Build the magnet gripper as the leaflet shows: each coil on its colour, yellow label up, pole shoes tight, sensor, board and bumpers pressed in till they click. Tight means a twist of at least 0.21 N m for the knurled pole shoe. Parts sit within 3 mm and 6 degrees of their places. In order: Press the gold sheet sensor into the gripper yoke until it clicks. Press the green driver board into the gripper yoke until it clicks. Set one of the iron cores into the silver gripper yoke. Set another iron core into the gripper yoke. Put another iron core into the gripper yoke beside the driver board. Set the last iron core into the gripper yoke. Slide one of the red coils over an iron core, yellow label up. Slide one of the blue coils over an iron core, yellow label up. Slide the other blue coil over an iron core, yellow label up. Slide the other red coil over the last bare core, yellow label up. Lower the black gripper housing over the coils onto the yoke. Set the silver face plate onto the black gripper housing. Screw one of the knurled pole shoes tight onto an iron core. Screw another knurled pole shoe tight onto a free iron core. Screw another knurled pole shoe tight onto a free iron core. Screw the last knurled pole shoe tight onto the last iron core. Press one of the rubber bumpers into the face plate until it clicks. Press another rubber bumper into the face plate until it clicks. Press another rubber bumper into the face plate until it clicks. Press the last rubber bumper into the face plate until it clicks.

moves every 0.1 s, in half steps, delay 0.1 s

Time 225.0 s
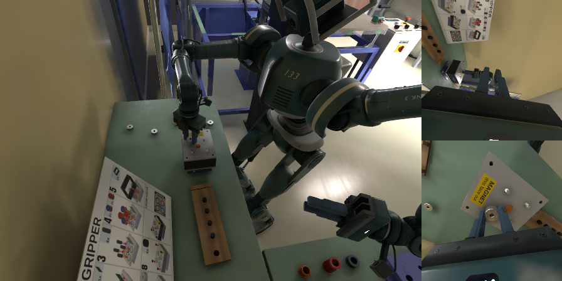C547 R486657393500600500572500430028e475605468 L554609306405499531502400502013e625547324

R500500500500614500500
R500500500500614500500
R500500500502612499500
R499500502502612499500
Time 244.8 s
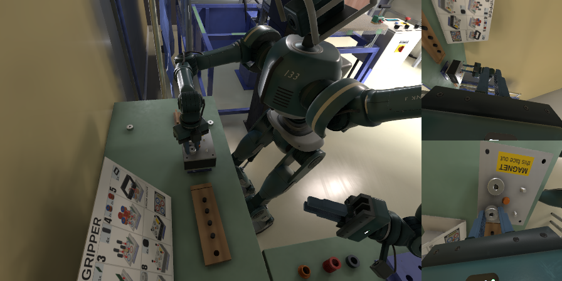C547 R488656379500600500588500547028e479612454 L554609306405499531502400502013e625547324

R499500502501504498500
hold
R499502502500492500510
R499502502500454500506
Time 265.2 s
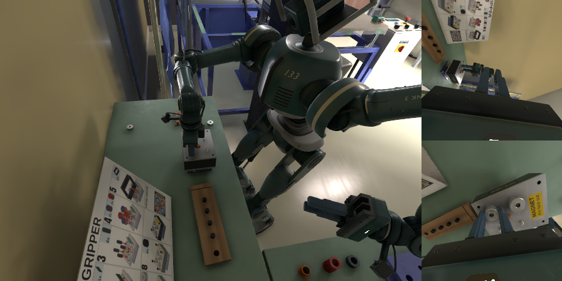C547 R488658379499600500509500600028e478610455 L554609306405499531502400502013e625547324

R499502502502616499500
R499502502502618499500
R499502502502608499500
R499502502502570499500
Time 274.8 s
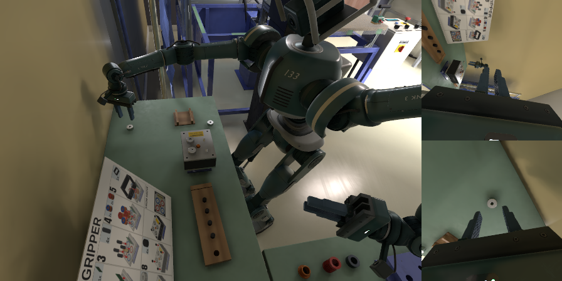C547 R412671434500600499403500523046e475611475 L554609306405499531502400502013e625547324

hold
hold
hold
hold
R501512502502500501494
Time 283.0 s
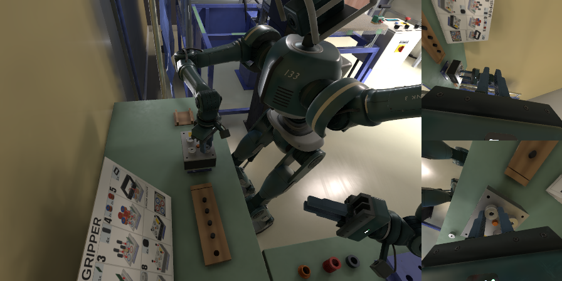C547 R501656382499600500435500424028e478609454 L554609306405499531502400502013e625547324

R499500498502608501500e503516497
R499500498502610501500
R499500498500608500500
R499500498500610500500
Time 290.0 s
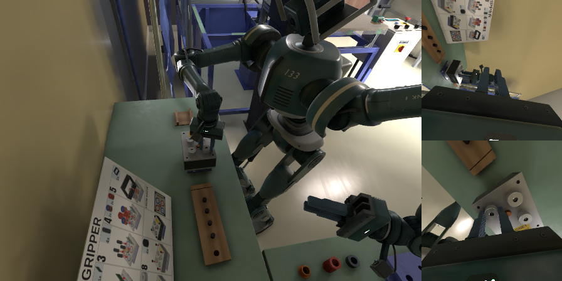C547 R501657382499600500407499537028e479610454 L554609306405499531502400502013e625546324

R497500497500616500500
R496502499500616500500
R496502499502616501500
R496502499502616501500
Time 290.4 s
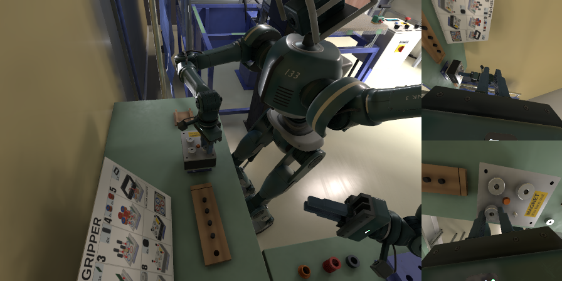C547 R502657382500600500454500589028e479611454 L554609306405499531502400502013e625546324

R496502499502616501500
R496502499502616501500
R496502499502616501500
R496502501502616501500
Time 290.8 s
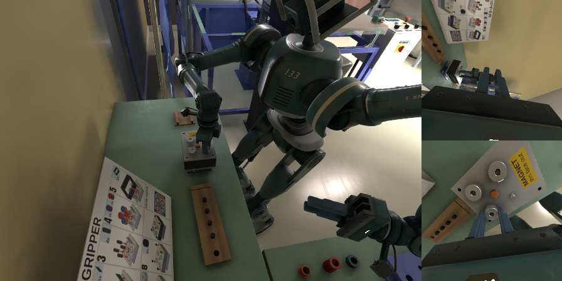C547 R502657382500600500534500594028e479613453 L554609306405499531502400502013e625546324

R496502501502608501500
R498502501502570501500
R498502501502528501500
hold
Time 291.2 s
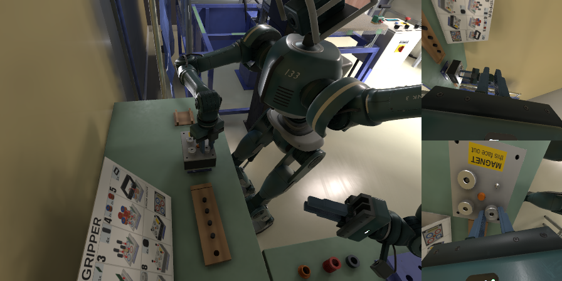C547 R502657381500600500582500557028e480615453 L554609306405499531502400502013e625546324

hold
R498502501501454498510
R498500501500408500506
R498500501500386500500
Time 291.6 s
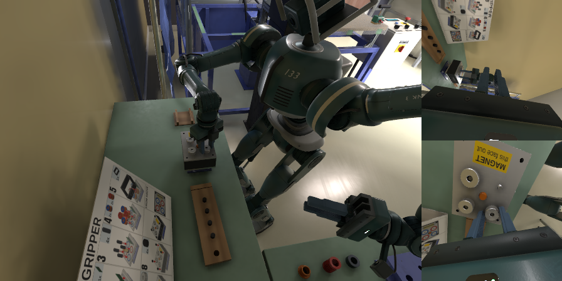C547 R501657382501600500562500579035e479614454 L554609306405499531502400502013e625546324

R500500500500384500500
R500500500498384499500
R500500500498386499500
R500500500498384499500
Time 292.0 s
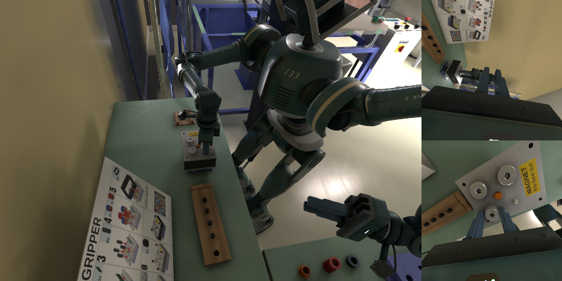C547 R501657382500600500494500600034e479612454 L554609306405499531502400502013e625546324

R500500500498384501500
R500500500498386501500
R500500500499384502500
R500500500500386500500
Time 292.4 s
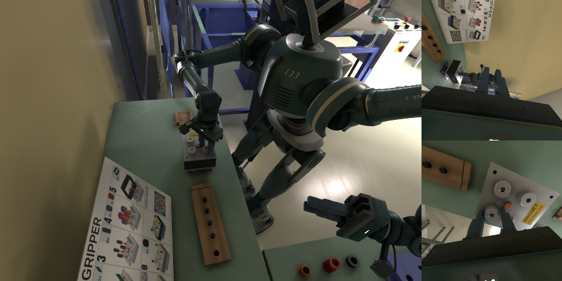C547 R501657382500600500423500564034e479610454 L554609306405499531502400502013e625546324

R500500500498384499500
R500500500498384499500
R500500500498384499500
R500498500500386500500
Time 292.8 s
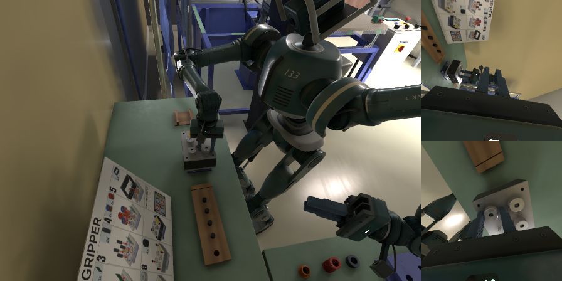C547 R501657382499600500401499486034e479608454 L554609306405499531502400502013e625546324

R500500500500386500500
R501500498498384499500
R500500500498386499500
R500500500498386499500
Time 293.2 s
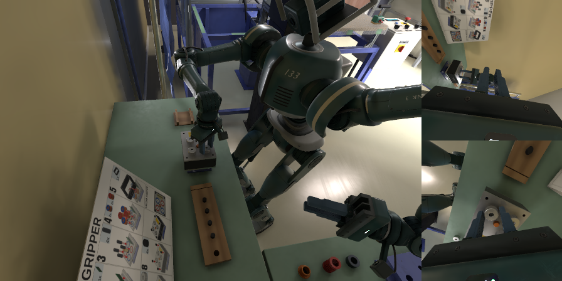C547 R501657381500600500444500417034e478607454 L554609306405499531502400502013e625546324

R500500500498386499500
R500500500498386499500
R500500500499386502500
R500500500499384502500
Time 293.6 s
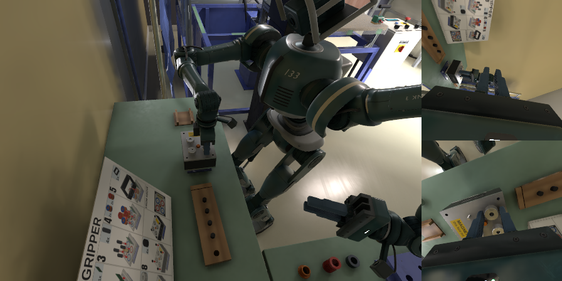C547 R501657382500600500531500405034e478606454 L554609306405499531502400502013e625546324

R500500500498384499500
R500500500498384499500
R500500500498384499500
R500500500500384500500
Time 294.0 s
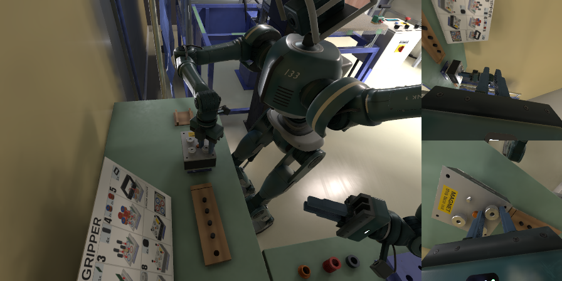C547 R501657382500600499586499450034e478605455 L554609306405499531502400502013e625546324

R500500500500400500466
R500500500500476500500
R500500500500560500500
R498500499502606501500
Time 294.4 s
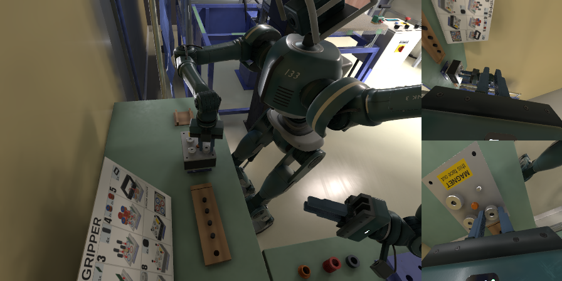C547 R501657381501600500599499488028e478605454 L554609306405499531502400502013e625546324

R498500499502616501500
R500500500502616501500
R500500500502616501500
R500500500502614501500
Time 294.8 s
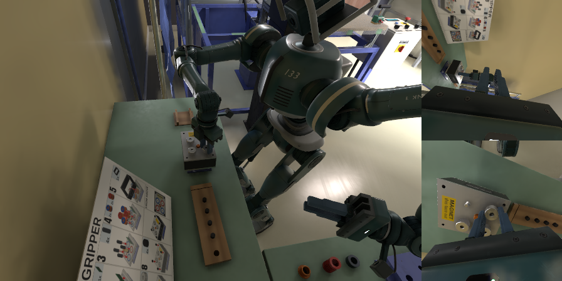C547 R501657382500600500559499420028e478606454 L554609306405499531502400502013e625546324

R500500500502614501500
R500500500502614501500
R500500500502616501500
R500500500502616501500
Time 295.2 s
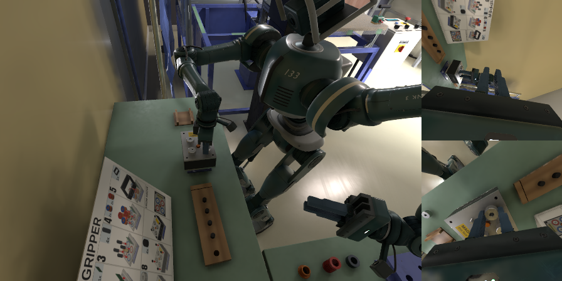C547 R501657382500600500472499404028e478606454 L554609306405499531502400502013e625546324

R498500499502616501500
R498500499502614499500
R499500498501614498500e501510498
R499500498500616500500
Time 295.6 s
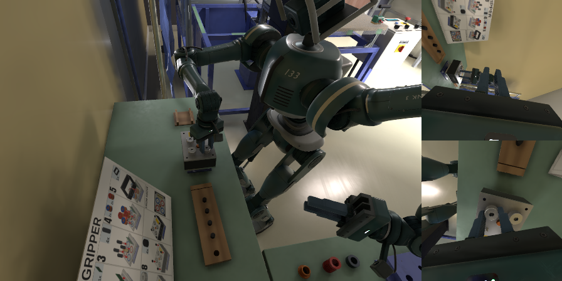C547 R501657382500600500415500447028e478607454 L554609306405499531502400502013e625546324

R499500498502616501500
R499500498502614501500
R498500499500616500500e502512499
R498500499500616500500
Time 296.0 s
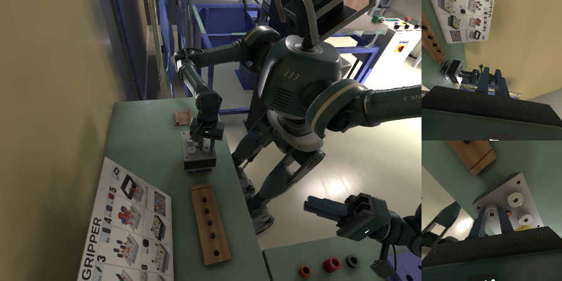C547 R501657382500600500407500536028e479609454 L554609306405499531502400502013e625547324

R496500499502616501500
R496500499502616501500
R496500499502616501500
R496500499502616501500
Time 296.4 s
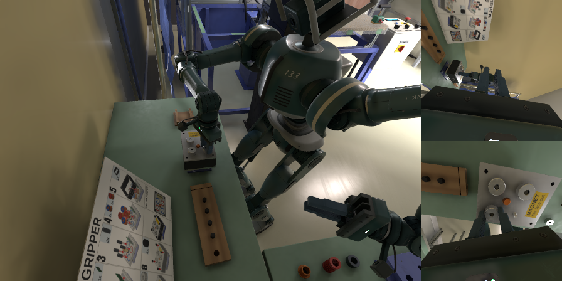C547 R502657382501600500463500593028e479611454 L554609306405499531502400502013e625546324

R496500499502616501500
R496500499502616501500
R496500499502616501500
R496500501504616501500
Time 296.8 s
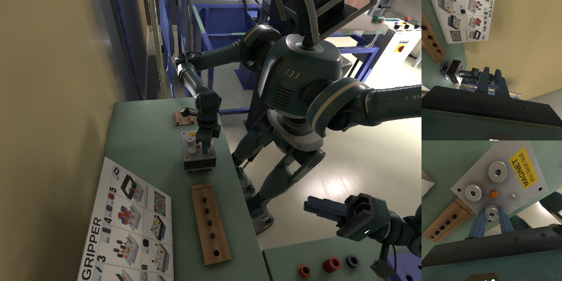C547 R502657382501600500534500594028e479612454 L554609306405499531502400502013e625546324

R498500501504608501500
R498500501502570501500
hold
hold
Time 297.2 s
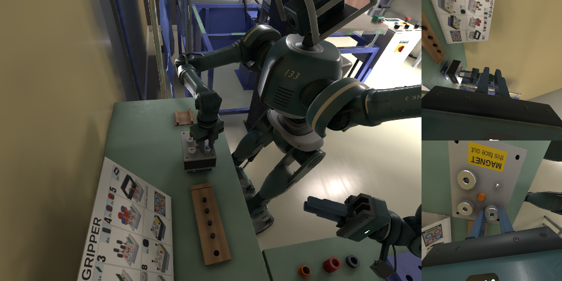C547 R501657381500600500582500557028e479614454 L554609306405499531502400502013e625546324

hold
R498500501500454500510
R498500501500408500506
R498500501500386500500
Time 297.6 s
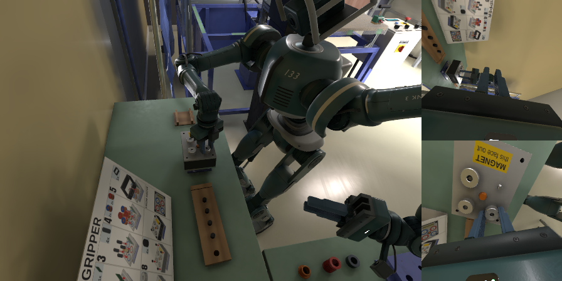C547 R501657382500600500569500573034e479614454 L554609306405499531502400502013e625546324

R500500500500386500500
R500500500498386499500
R500500500498386499500
R500500500498386499500
